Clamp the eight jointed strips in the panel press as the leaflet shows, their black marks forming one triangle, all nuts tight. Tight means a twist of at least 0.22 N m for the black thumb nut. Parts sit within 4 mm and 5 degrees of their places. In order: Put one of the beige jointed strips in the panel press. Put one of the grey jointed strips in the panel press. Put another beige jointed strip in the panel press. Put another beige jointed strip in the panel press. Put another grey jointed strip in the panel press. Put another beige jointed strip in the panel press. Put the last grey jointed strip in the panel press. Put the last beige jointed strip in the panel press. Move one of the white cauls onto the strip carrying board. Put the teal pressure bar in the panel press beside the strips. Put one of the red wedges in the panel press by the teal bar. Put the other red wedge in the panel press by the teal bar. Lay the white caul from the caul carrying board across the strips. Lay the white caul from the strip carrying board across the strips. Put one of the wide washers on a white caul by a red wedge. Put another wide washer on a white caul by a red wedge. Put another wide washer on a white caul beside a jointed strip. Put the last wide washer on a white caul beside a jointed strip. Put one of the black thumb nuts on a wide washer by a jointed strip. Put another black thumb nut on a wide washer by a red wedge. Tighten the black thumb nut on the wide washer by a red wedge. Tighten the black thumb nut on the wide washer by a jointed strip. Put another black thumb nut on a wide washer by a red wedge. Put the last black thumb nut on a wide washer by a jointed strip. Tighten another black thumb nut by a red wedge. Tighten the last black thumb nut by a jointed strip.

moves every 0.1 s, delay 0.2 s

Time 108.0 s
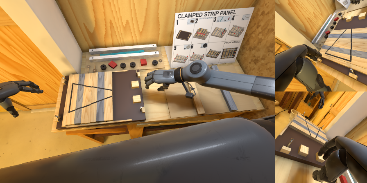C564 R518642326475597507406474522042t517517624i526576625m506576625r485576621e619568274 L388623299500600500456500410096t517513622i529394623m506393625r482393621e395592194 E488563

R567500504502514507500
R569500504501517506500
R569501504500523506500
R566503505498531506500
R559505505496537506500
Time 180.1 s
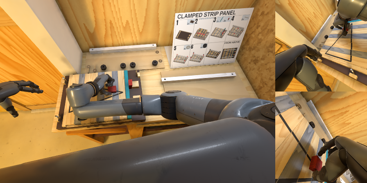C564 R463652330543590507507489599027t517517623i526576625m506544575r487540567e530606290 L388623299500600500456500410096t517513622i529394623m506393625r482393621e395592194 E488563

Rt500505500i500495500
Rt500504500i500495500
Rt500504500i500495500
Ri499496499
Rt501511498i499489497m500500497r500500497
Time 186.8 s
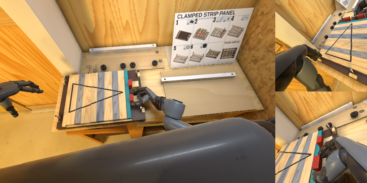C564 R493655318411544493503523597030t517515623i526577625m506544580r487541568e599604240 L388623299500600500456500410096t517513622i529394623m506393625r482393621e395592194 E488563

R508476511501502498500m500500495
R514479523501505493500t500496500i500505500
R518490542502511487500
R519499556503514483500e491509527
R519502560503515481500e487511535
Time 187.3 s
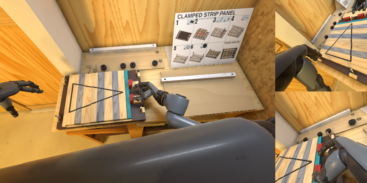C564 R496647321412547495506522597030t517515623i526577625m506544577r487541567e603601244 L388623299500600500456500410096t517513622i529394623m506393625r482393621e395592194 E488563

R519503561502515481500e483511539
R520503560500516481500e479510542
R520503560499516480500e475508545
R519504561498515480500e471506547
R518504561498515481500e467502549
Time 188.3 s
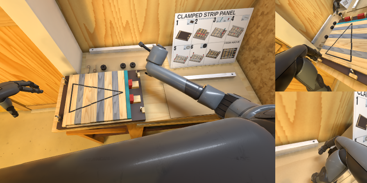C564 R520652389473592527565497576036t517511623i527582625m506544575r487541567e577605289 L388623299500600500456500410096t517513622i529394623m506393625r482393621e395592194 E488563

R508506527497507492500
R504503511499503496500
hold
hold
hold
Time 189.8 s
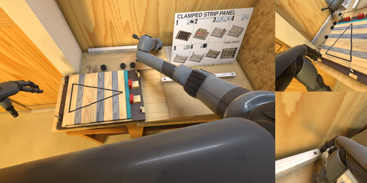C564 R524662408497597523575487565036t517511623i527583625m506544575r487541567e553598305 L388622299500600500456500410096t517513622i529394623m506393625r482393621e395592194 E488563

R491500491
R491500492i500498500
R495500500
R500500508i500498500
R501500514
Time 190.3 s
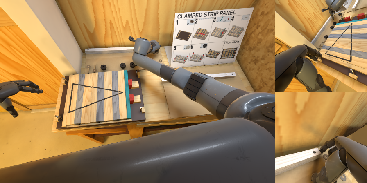C564 R519662403497597523575487565036t517511623i527583625m506544575r487541567e553600303 L388622299500600500456500410096t517513622i529394623m506393625r482393621e395592194 E488563

R500500516
R500500510i500501500
R498500503
R492500500
R486500499
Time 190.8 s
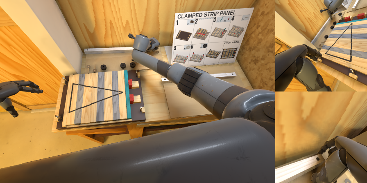C564 R518662408497597523575488565035t517511623i527581625m506544575r487541567e547597306 L388623299500600500456500410096t517513622i529394623m506393625r482393621e395592194 E488563

R482500498
R483500497t500499500
R489500490
R497500483
R502500479e521512491
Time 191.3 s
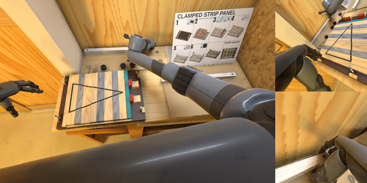C564 R511662408496597523575488565036t517511623i527582625m506544575r487541567e541595307 L388623299500600500456500410096t517513622i529394623m506393625r482393621e395592194 E488563

R503500478e521510491
R502500479
R500500481
R500500488
hold
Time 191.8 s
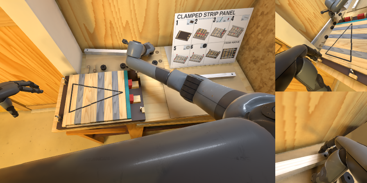C564 R510662397496597523575487565037t517510623i527582625m506544575r487541567e550601302 L388623299500600500456500410096t517513622i529394623m506393625r482393621e395592194 E488563

hold
hold
R499486502
R494473503500498501500t500503500i500497500
R475476505499492504500t500508500i499492500
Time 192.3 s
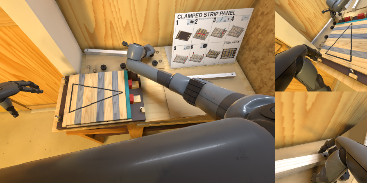C564 R511662394496597523575487565037t517510623i527582625m506544575r487541567e553603300 L388623299500600500456500410096t517513622i529394623m506393625r482393621e395592194 E488563

R456487506498485506500t500501500i500498500
R445493508497482508500t501506500i500494500m500500499r500500498
R443496508496481509500t500500501i500497500m500499500r500500499e479488511
R443496508496481509500t500503500i499495500m500499500e477486512
R446496508496482508500t500504500i500496500m500500501
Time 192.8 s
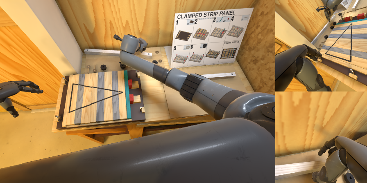C564 R494653397485597518562495578030t517514623i526577625m506544575r487541567e548600303 L388623299500600500456500410096t517513622i529394623m506393625r482393621e395592194 E488563

R458500506497485506500m500501500
R471504504498490505500t500505500i500498500
R486504501499495503500t500506499i499493499m500500499
R496502500t500501500i500499500
Rt500501500i500501500
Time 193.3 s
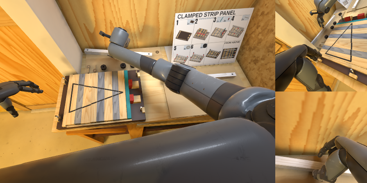C564 R468653400469595505537507593021t517520624i526571625m506544575r487541566e535592308 L388623299500600500456500410096t517513622i529394623m506393625r482393621e395592194 E488563

hold
R501501500m500500501
R501508501
R501515502
R500517502500501500500
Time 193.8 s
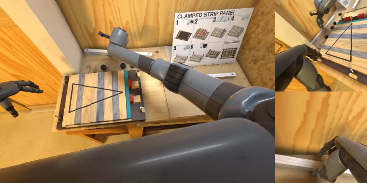C564 R467653400468595504536508593018t517522624i526571625m506544574r487541566e534592308 L388623299500600500456500410096t517513622i529394623m506393625r482393621e395592194 E488563

R500516501
R501510500
Rt500503500i500497500
R501500500t500505500i500495500
Ri500495500
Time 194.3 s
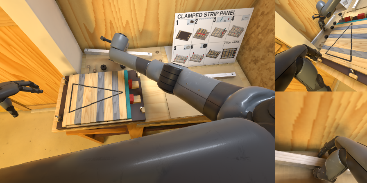C564 R467661401468595504536508593018t517522624i526571625m506544575r487541566e529591307 L388623299500600500456500410096t517513622i529394623m506393625r482393621e395592194 E488563

Rt500504500i500495500
Rt500504500i500495500
Rt500504500i500499500
Rt500505499i499493498m500500499
Rt502517494i499482493m500500497r500500498
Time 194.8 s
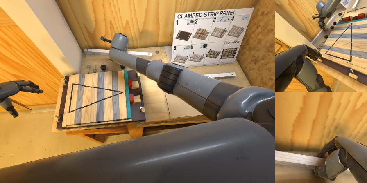C564 R468661401468595504536508593010t517528624i525565625m506544575r487541566e529591307 L388623299500600500456500410096t517513622i529394623m506393625r482393621e395592194 E488563

Rt503528489i497471487r500500497
Rt504530487i498470485m500500497
R500497500t505530488i498470486m500500497r500500497
R500483499m500500497r500500497
R500468497i497470485m500500497
R503461483500499500500t509529488m500500497r500500497e533511500
R505460469e539516495
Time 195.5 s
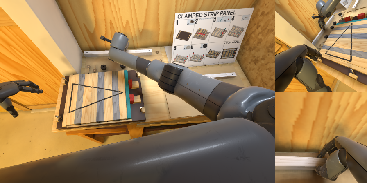C564 R468658400468595504537508593006t513531623i525563625m506544570r487541562e531592307 L388623299500600500456500410096t517513622i529394623m506393625r482393621e395592194 E488563

R508471453499498500500m500500497r500501497
R509484441499496500500
R510493435499496500500t510529488m500500497r500501498
R509495434500496500500e532521471
R499494436499495500500e522515476
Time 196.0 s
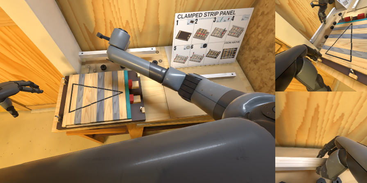C564 R471642381468595504534508594006t513531623i525563625m506544566r487541558e550602301 L388623299500600500456500410096t517513622i529394623m506393625r482393621e395592194 E488563

R485492441499494500500m500501499r500501499e506511482
R465491461499494499500e482504496
R446490484499493499500e463493513
R446495497499494500500e464485523
R461503501499496500500e475487518
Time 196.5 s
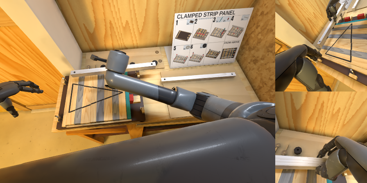C564 R466638351468595501525507596007t514531623i525563625m506545564r486543556e556610291 L388622299500600500456500410096t517513622i529394623m506393625r482393621e394592194 E488563

R480505501e486493508
R494502500500499501500
Rt510530488i498470485
hold
hold
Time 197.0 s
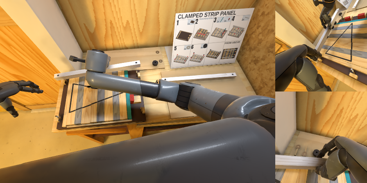C564 R449638350468595498519508598007t514531623i525563625m506545563r486543556e545604297 L389623299500600500456500410096t517513622i529394623m506393625r482393621e395592194 E488563

hold
Re502497505
R500499500500501500500
R501499500e501495507
R500500500499502500500e501495505
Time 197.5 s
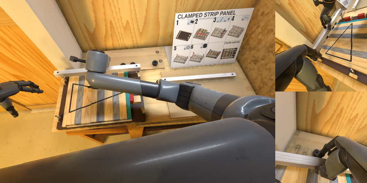C564 R449639350468595498519508598007t516530623i525563625m506545563r486543556e545604298 L389623299500600500456500410096t517513622i529394623m506393625r482393621e395592194 E488563

R500501500499503500500e499498502
hold
R500501499500502500500
R500501500500503501500
R500501500499503501500
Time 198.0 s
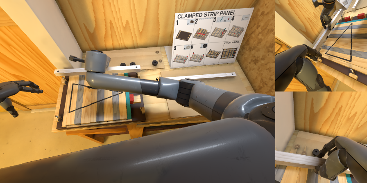C564 R448639350468595498522509597007t516530623i525563625m506545563r486543556e545603300 L388623299500600500456500410096t517513622i529394623m506393625r482393621e395592194 E488563

R500500500499502500500
R500500499500502500500
R500500499500502500500
hold
hold
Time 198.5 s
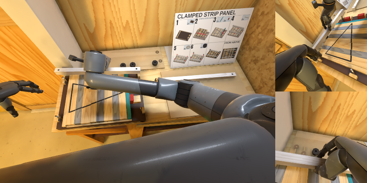C564 R448640350468595499526510596007t516530623i525563625m506545563r486543556e543603299 L388623299500600500456500410096t517513622i529394623m506393625r482393621e395592194 E488563

hold
hold
R501500501500499500500
R501500501500498500500
R500499500500498500500
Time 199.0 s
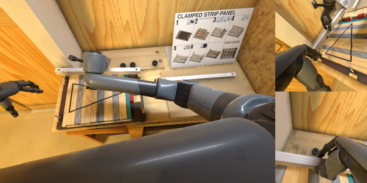C564 R448640350468595499527510596007t516530623i525563625m506545563r486543556e543603299 L388623299500600500456500410096t517513622i529394623m506393625r482393621e395592194 E488563

R500498499500498500500
R500499500501497500500
R501500500501497500500
R501499500500498499500
R501499500500498499500
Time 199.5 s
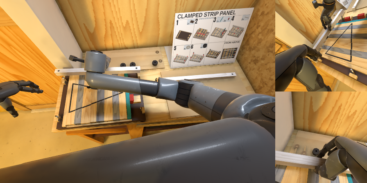C564 R448640351468595498523510597007t516530623i525563625m506545563r486543556e544603299 L388623299500600500456500410096t517513622i529394623m506393625r482393621e395592194 E488563

R500499500500498500500
R500499500500498500500
hold
hold
hold
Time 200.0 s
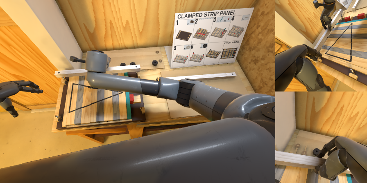C564 R448640351469595497520509598007t516530623i525563625m506545563r486543556e545603300 L388623299500600500456500410096t517513622i529394623m506393625r482393621e395592194 E488563

R501501500
R500503500
R500505499500499500500
R500505499
R501505500
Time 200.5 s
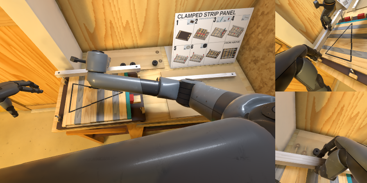C564 R448641351469595497519509598007t516530623i525563625m506545563r486543556e545603300 L388623299500600500456500410096t517513622i529394623m506393625r482393621e395592194 E488563

R501505500
R500505500
R500505499
R500505499
R501505500
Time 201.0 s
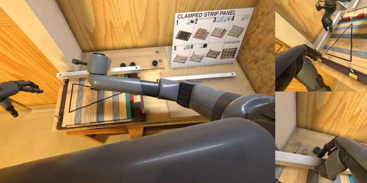C564 R448644351469595497518510598007t517530623i525563625m506545563r486543556e545603299 L388623299500600500456500410096t517513622i529394623m506393625r482393621e395592194 E488563

R501503500
R502501500
R501500500
R500500501
R499500501t509531487
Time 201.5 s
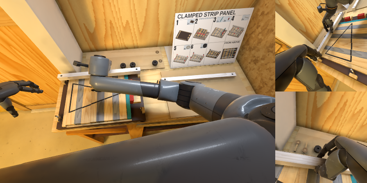C564 R449646350469595497518510598007t517530623i525563625m506545563r486543556e545604298 L388623299500600500456500410096t517513622i529394623m506393625r482393621e395592194 E488563

R498500500
hold
R499501499
R500501498
R501501498
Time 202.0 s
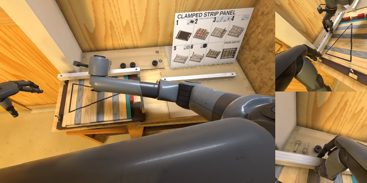C564 R448647351469595497518509598008t517530623i525563625m506545563r486543556e545604298 L388623299500600500456500410096t517513622i529394623m506393625r482393621e395592194 E488563

R501501499
R501503500
R501504501
R500504501e499498502
R500505500e499498502
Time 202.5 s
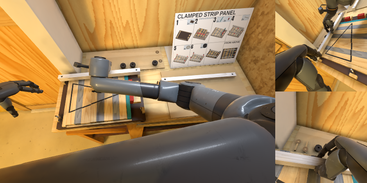C564 R449648350469595497518509598008t517530623i525563625m506545563r486543556e545604298 L388623299500600500456500410096t517513622i529394623m506393625r482393621e395592194 E488563

R500505500
R501505500
R500504500
R500504500
hold
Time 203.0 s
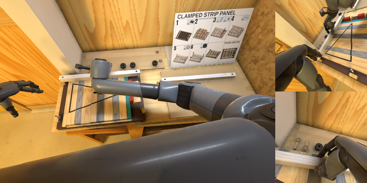C564 R448651350469595497518509598008t517530623i525563625m506545563r486543556e545604298 L388623299500600500456500410096t517513622i529394623m506393625r482393621e395592194 E488563

hold
Rt504518494i498482493
Rt501502500i500498500
Rt500499500i500501500
Rt500499500i500502500
Rt500499500i500502500
R500501500t500498500i500502500
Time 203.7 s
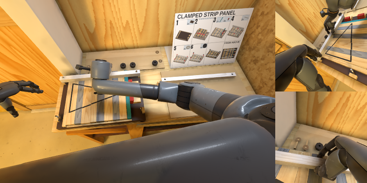C564 R448652351469595497518509598010t517528624i525564625m506545563r486543556e545604298 L388623299500600500456500410096t517513622i529394623m506393625r482393621e395592194 E488563

Rt501493500i501507500m500499504r500499503
Rt501493500i501506500m500499507r500498506
Rt500496500i500503500m500498507r500497507
Rm500500506r500499506
Rm500500505r500500505
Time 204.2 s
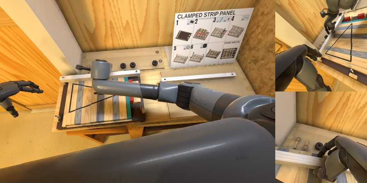C564 R448653351469595497518509598019t517522624i526571625m506544567r487542559e545604298 L388623299500600500456500410096t517513622i529394623m506393625r482393621e395592194 E488563

hold
R503494500r500500502
R509482500
R524480502t500498500i500503500
R545489504e541502498
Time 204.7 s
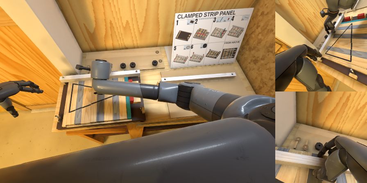C564 R449651351469595497518509598020t517521624i526571625m506543574r487540566e545604298 L388623299500600500456500410096t517513622i529394623m506393625r482393621e395592194 E488563

R562499505e555501493
R568502505e559498487
R568502505e558494484
R566501505501500500500e556490482
R565502505e553486480
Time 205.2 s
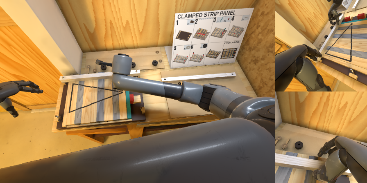C564 R470646352469595497518509598023t517519624i526573625m506543575r487540567e569604295 L388623299500600500456500410096t517513622i529394623m506393625r482393621e395592194 E488563

R566502505e550481478
R567502505e548476477
R567501505500501500500e544472477
R567501505e540468477
R566501505e536465477
